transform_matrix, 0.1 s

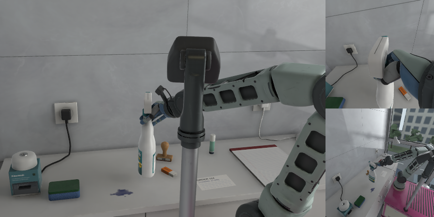R 578 222 1027, 24 71 -66, 96 -28 4, 10, tips 11 28 103, 17 46 104, 3 55 104, -11 61 102, -23 54 91. Camera -467 427 1441, 91 -24 -33, -24 -97 2
matrix: 0.156 0.958 0.239 0.578 0.641 -0.282 0.714 0.222 0.751 0.042 -0.659 1.027; gripper: 0.010; thumb: 0.011 0.028 0.103; index: 0.017 0.046 0.104; middle: 0.003 0.055 0.104; ring: -0.011 0.061 0.102; little: -0.023 0.054 0.091

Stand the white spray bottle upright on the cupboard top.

matrix: 0.209 0.935 0.286 0.614 0.633 -0.352 0.690 0.230 0.746 0.037 -0.665 1.029; gripper: 0.000; thumb: 0.011 0.058 0.088; index: 0.017 0.036 0.100; middle: 0.004 0.046 0.100; ring: -0.011 0.056 0.101; little: -0.021 0.050 0.091
